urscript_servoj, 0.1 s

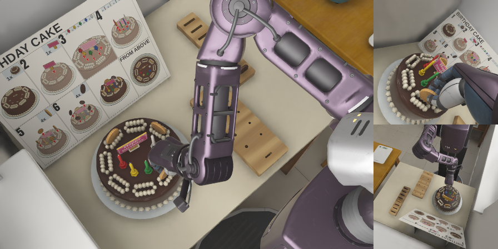R joints 110 -1 -125 132 48 -75 136, 358 66 155, 1 0 -100, 99 16 1, 3, tips 13 30 104, 20 46 106, 6 45 105, -9 36 48, -18 35 44. Torso joints 652. Base. Camera 140 213 991, 28 -28 -92, -72 -70 -1
servoj([1.9142, -0.0185, -2.1899, 2.2997, 0.8402, -1.3037, 2.3757])
rq_move(247)
set_thumb([0.013, 0.030, 0.104])
set_index([0.020, 0.046, 0.106])
set_middle([0.006, 0.045, 0.105])
set_ring([-0.009, 0.036, 0.048])
set_little([-0.018, 0.035, 0.044])
set_torso([0.652])
set_base([0.000, 0.000, 0.0000])

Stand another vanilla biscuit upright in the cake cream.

servoj([1.9119, -0.0129, -2.1950, 2.3053, 0.8234, -1.3019, 2.3753])
rq_move(255)
set_thumb([0.014, 0.037, 0.102])
set_index([0.019, 0.042, 0.104])
set_middle([0.005, 0.040, 0.103])
set_little([-0.018, 0.035, 0.043])
set_base([0.000, 0.000, 0.0002])
